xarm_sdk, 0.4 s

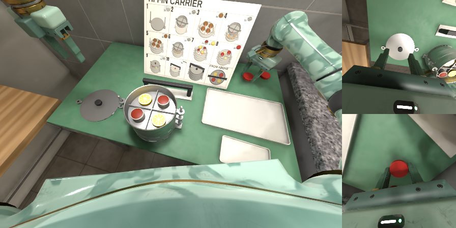R 554 -422 23, 0 0 -100, 88 48 0, 48. L 520 288 195, 0 0 -100, -36 -93 0, 52. Base. Camera 158 -5 436, 46 -4 -89, -8 -100 0
right.set_servo_cartesian([554.4, -422.3, 22.9, -180.0, 0.0, 118.8])
right.set_gripper_position(369)
left.set_servo_cartesian([519.7, 287.8, 195.4, 179.9, 0.2, -21.2])
left.set_gripper_position(405)
base.move(0.0, 0.0, 0.0)

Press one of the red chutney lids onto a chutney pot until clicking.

right.set_servo_cartesian([528.3, -390.0, 95.2, -179.9, 0.0, 118.8])
right.set_gripper_position(261)
left.set_servo_cartesian([519.3, 288.0, 195.7, 179.9, 0.1, -21.2])
base.move(0.1, -0.2, 0.0)
